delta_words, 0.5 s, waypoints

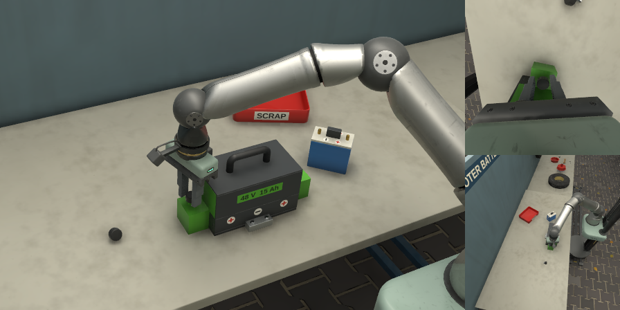R -26 992 1089, 0 100 0, -70 0 71, 30. Camera 1918, 4 63 78, 100 -6 0

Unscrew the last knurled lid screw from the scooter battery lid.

R left 2 up 1 away 6 cw 65
